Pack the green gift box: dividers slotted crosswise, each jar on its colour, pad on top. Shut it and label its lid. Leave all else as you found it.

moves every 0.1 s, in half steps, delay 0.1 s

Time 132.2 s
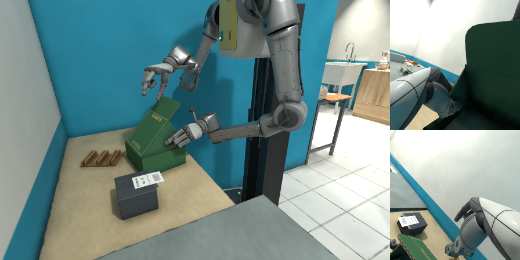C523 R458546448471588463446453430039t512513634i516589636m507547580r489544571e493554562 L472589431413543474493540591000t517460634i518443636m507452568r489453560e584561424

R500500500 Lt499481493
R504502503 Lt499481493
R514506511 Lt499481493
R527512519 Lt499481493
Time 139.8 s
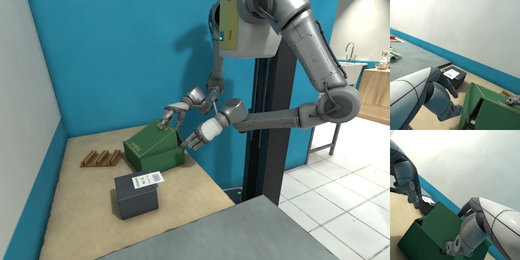C523 R471587457465583458446445436041t513518634i514602634m506549578r489544568e535561575 L489588428426564520533508594009t515468634i517433636m507453580r489457571e606544397

R510558510507500493500t499501500m500499498r500500499 L490508466466512496500t500499500
R504544503505498495500t499500500m500499498r500500499 L484514467466512496500
R504528503t500504500 L485512469466510498500
R505524505502500498500t500504500i501494500m500499498r500500499 L487512469464510498500
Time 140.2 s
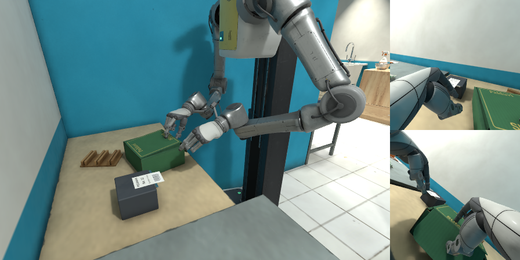C523 R473596458467586461445449434032t513519634i516586635m507548576r489544567e538561574 L487590420429570509541531586006t516466634i517433636m507453580r489457571e603542390

R503520505t500504500m500500497r500500498 L491512468464512496500
Rt499501500i501491500m500500497r500501497 L492510464466512496500
R498514500t499499500i501491500 L492506462466512496500e482486466
Rt499497500i501493500 L496504463466510496500e484484465
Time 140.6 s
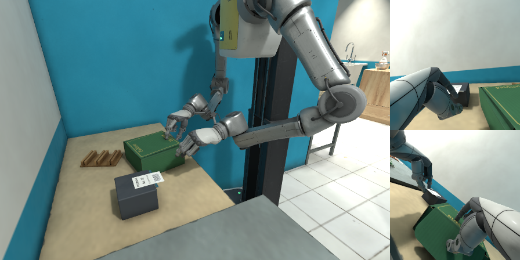C523 R474598459467586460445448435031t514522634i516590635m507547573r489544565e540561574 L486592413430572498548549573007t516466634i517433636m507453580r489457571e599541385

Rt499497500i501494500m500500501r500499501 L500504464466510496500
Rt499497500m500500502r500499503 L500502464466512496500
Ri501495500m500500503 L496504463466512496500
Rt499498500m500500503r500500503 L492506466466512496500
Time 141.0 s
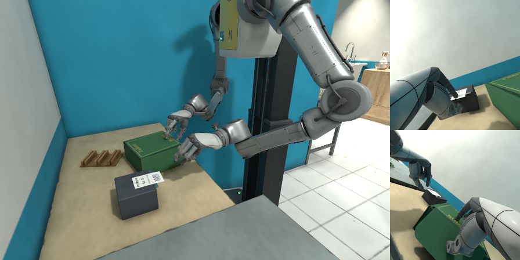C523 R474598459467585460445448435034t513519634i515590635m507547573r489544565e541561574 L485593403432571483556566551007t516466634i517433636m507453580r489457571e596537378

L483512471468510496500
Ri501495501m500500502r500500502 L474516477472508497500
L467518482484506499500
Rt500499500 L466518486
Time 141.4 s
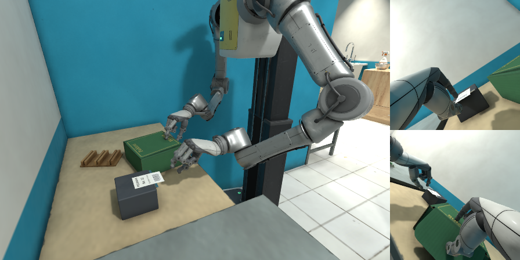C523 R474598459467586460445448435036t513517634i515591635m507547576r489544568e541561574 L483595396432568472560574531007t516466634i517433636m507453580r489457571e591536374

Rm500500501 L479510492
Rt500504500i502490500m500500499
Rt500506500i502488500m500500497r500500497
Rt500506500
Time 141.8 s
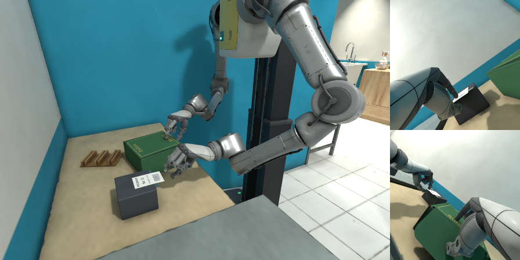C523 R474598459467585460445448435036t513517634i515591635m507547577r489544569e541561574 L478598394431566471561575527007t516466634i517433636m507453580r489457571e587537374

Rt500506499m500500497r500500497
Rt500505499m500500497r500501497
Rt500504499i502490500m500500497 L498500502
Rt500502500i502491500 L496500501
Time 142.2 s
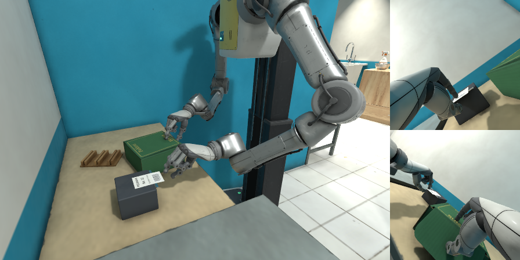C523 R474598459467586460445448435035t513518634i515591635m507547573r489545565e541561574 L478598394431567471561575527007t516466634i517433636m507453580r489457571e587537373

Rt499501500i501492500m500500501r500500501
Rt499500500i501493500m500500502 L500500500498500500500
Ri501494500m500500503r500499503 L500500500
Rt499499500m500500503
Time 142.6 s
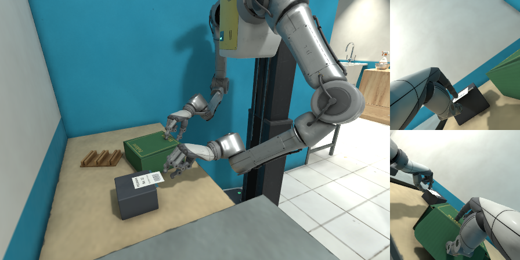C523 R474598459467586460445448435035t513518634i515591635m507547572r489545564e541561574 L477598394431566471561575527007t516466634i517433636m507453580r489457571e587537374

Rm500500503r500499503 L505492505t499503500i499497500
Ri501495501 L518482513500502502500t499506500i499493500
Rt500499500m500500502r500500502 L522482534501508508500t499509500i500490500
L516494562500518514500t498510500i500489500
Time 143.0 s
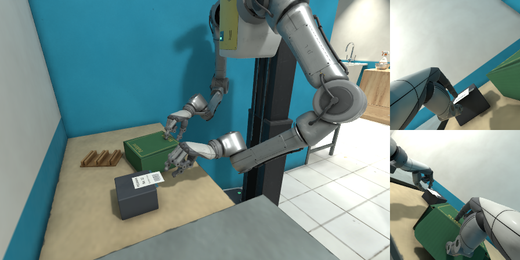C523 R474598459467586460445448435035t513517634i515591635m507547576r489544568e541561574 L479596395431566471561575526011t515469634i516431636m507453580r489457571e589537373

Rt500501500i502493500 L508506581497524520500t498511500i500489500
Rt500505500i502489500m500500499r500500499 L507514589496526522500t498511500i499489500
Rt500506500i502488500m500500497r500500497 L513514590498528522500t498511500i499489500
Rt500506500 L521508589498528522500t498511500i500490500
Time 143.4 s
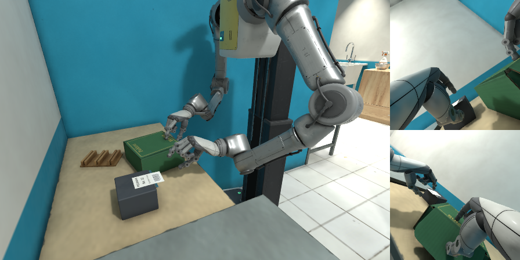C523 R474598459467586460445448435036t513517634i515591635m507547578r489544569e541561574 L481595409420557479555582517028t514480634i516418636m507453580r489457571e587540376

Rt500505499m500500497r500500497 L532506585498528522500t498509499i500491499
Rt500505499m500500497r500501497 L540504582498528522500
Rt500504499i501489500m500500497 L551504570498530522500
Rt500502500i501491500 L558508553498530522500
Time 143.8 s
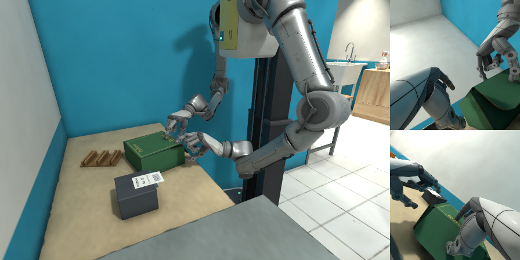C523 R474598459467586460445448435035t513518634i515591635m507547573r489544564e541561574 L488596431408540498540592504049t511493634i516404635m507453580r489457571e582544380

Rt500501500i501492500 L542516528499526520500
Rt499500500i501493500m500500502r500500502 L506522499499522516500
Rm500500503r500499503 L479518494498516512500
Rt499499500i501494500m500500503r500499503 L468510509
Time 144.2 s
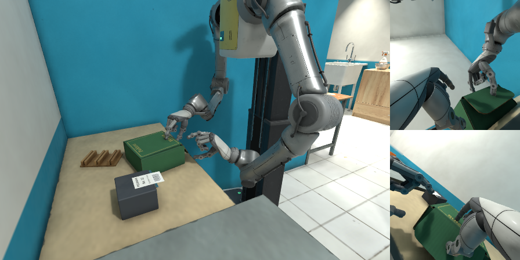C523 R474598459467586460445448434035t513518634i515591635m507547572r489545564e540561574 L496598438405526515526597497050t511494634i516404635m507453580r489457571e577546381

Rm500500503r500499502 L475504516
Rr500500502 L488500508
Rm500500502r500500502
Rm500500502
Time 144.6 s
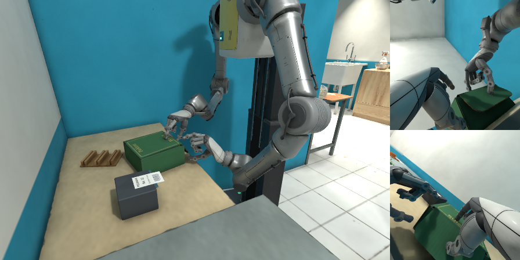C523 R474598459467586460445448434036t513517634i515591635m507547576r489544567e540561574 L491600440405524518523597495050t511494634i516404635m507453580r489457571e573548382

Rt500501500i501493501m500500501
Rt500503500i502491501m500500499r500500499 L495500505
Rt500504500i502490500m500500497r500500498 L490500512
Rt500506500i502488500m500500497r500500497 L487498518
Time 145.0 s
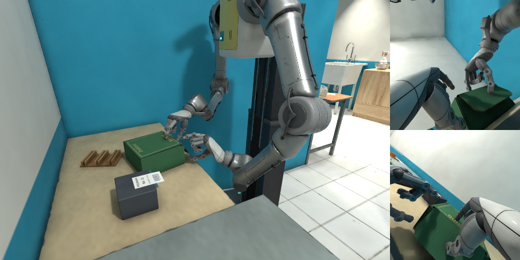C523 R474598459467586460445448434036t513517634i515591635m507547577r489544568e541561574 L491600440405524518523597495050t511494634i516404635m507453580r489457571e572548382

Rt500505500m500500497r500501497 L484498520
Rt500505500 L484498520
Rt500505499m500500498r500501498 L484500520
Rt500505499m500501498 L484500520
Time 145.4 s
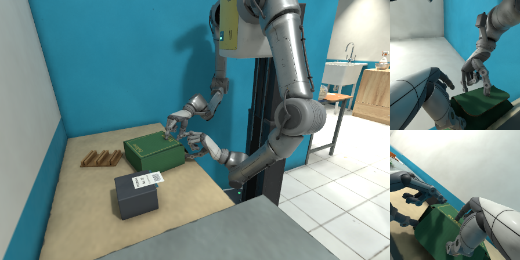C523 R474598459467586460445448435035t513518634i515591635m507547573r489545565e541561574 L488599444405524518523597495050t511494634i516404635m507453580r489457571e570550384

Rt500504499i501489500 L485498518
R500502500t500502500i501491500 L490498512
R502484502t500501500i501492500m500499501r500500501
R502462502t499500500i501494500m500499502r500499502 L499490504
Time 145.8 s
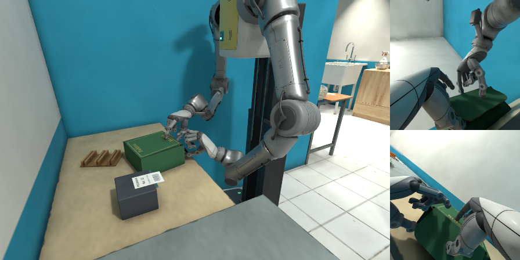C523 R474598459467586460445449434034t513518634i515590635m507548571r489545564e540561574 L485599448405524518523597495050t511494634i516404635m507453580r489457571e569551387

R500444502502502498500t499494500i500502500m500499508r500498507e452494518 L503472505
R494430499503504496500i500505500m500500507r500498507e448496509 L507458505
R489420496505506497500m500500505e448498495 L506452503
R485414491505506497500 L504450503
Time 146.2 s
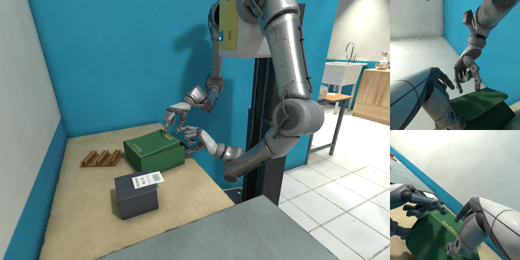C523 R473587459468587463443451434036t513515634i516587635m507547578r489543570e532561577 L485594448405524518524597495050t511494634i516404635m507453580r489457571e570549384

R481412491503506496500 L502450502
R483414491503508496500 L502450500
R485418493504508499500e457502458 L500450500
R489430494504506499500 L498450498
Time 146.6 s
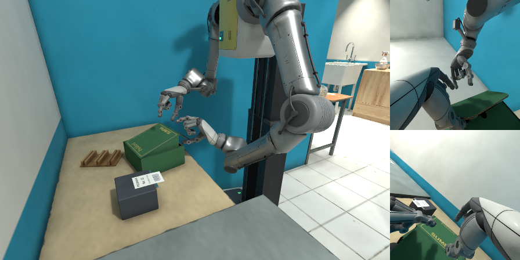C523 R470571457469589466439454436038t513513634i516589635m507547580r489543571e522561571 L485585449405524518524597495050t511494634i516404635m507453580r489457571e573545378

R490446496502504498500 L494452497
R494466499 L492454497
R498486502500502500500 L492456497
L492460497
